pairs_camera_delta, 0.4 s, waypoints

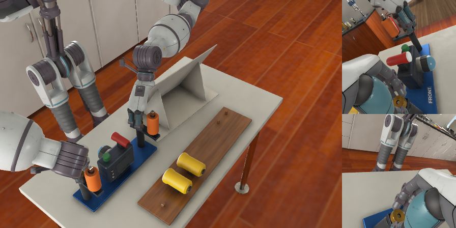R -299 199 1126, 0 72 70, -10 -69 71, 19, tips 20 37 153, 33 78 154, 9 75 154. L -123 29 1298, 1 71 70, 17 -69 70, 19, tips 22 -37 153, 34 -76 154, 9 -77 154. Base. Camera 1080, 0 -71 -70

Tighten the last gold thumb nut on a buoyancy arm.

R: position x=-1 y=+0 z=+1 rotation rx=+0.0 ry=+25.8 rz=+24.9 grip=-16 thumb thumb_x=+6 thumb_y=+27 thumb_z=-9 index index_x=-2 index_y=-12 index_z=-4 middle middle_x=+0 middle_y=-12 middle_z=-5 | L: position x=+0 y=+0 z=+0 rotation rx=+0.0 ry=+25.2 rz=+25.0 grip=-15 thumb thumb_x=+1 thumb_y=-18 thumb_z=-5 index index_x=-1 index_y=+7 index_z=-2 middle middle_x=+0 middle_y=+7 middle_z=-2 | base forward=+0 left=+0 turn_left=+0.0
